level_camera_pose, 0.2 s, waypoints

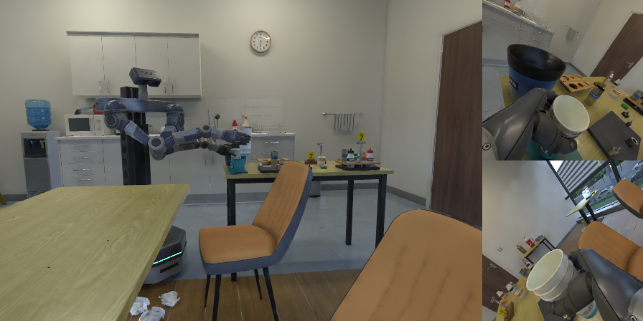R 22 73 1694, 82 26 51, 52 1 -85, 76, tips 15 1 124, 21 93 125, 4 93 125, -12 91 121, -28 90 109. L -38 198 1883, 85 50 -18, -21 0 -98, 72, tips 15 -4 125, 21 -92 125, 4 -92 126, -13 -88 122, -28 -87 109. Base. Camera 1022, 0 13 99, 100 1 0
R505518673582526551552501415076t500500500i500500500m500500500r500500500l500500500 L491549721585550482479500402072t500500500i500500500m500500500r500500500l500500500 B500500500

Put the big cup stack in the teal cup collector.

R505518675582525552554500416061t501507501i500495501m500498500r500497500 L488547721585550482479500402093t500512500i500492501m500490500r500486500l500488495
